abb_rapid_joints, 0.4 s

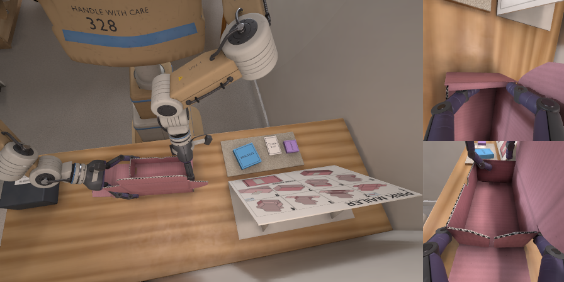R joints 56 34 -80 76 -38 20 128, 428 -73 39, 6 82 -57, 100 -7 0, 109, tips 0 -65 146, 0 61 148. L joints 97 -1 -121 95 -66 -22 13, 448 110 72, 45 9 -89, 89 10 45, 41, tips 0 28 146, 0 -29 147. Torso joints 564. Base. Camera 618 104 754, -37 13 -92, 16 98 7
T_ROB_R: MoveAbsJ [56.2,33.5,-80.5,75.5,-37.5,19.9,128.0], vmax, fine, tool0;
T_ROB_R: g_MoveTo 109.0;
T_ROB_R: Set_thumb [0.0,-64.9,146.0];
T_ROB_R: Set_index [0.0,60.7,148.2];
T_ROB_L: MoveAbsJ [96.8,-0.9,-121.2,94.8,-66.3,-22.4,13.2], vmax, fine, tool0;
T_ROB_L: g_MoveTo 41.0;
T_ROB_L: Set_thumb [0.0,28.4,146.1];
T_ROB_L: Set_index [0.0,-29.2,147.1];
Set_torso [563.9];
Set_base [0.0,0.0,0.0];

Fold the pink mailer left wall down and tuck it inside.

T_ROB_R: MoveAbsJ [56.2,33.7,-80.6,75.1,-37.6,20.2,127.7], vmax, fine, tool0;
T_ROB_R: g_MoveTo 94.5;
T_ROB_R: Set_thumb [0.0,-50.4,148.1];
T_ROB_R: Set_index [0.0,36.2,149.2];
T_ROB_L: MoveAbsJ [96.2,-1.5,-122.7,92.5,-64.6,-20.9,11.1], vmax, fine, tool0;
T_ROB_L: g_MoveTo 37.3;
T_ROB_L: Set_thumb [0.0,28.2,146.1];
T_ROB_L: Set_index [0.0,-25.3,145.6];
Set_torso [565.1];
Set_base [0.0,0.1,0.0];
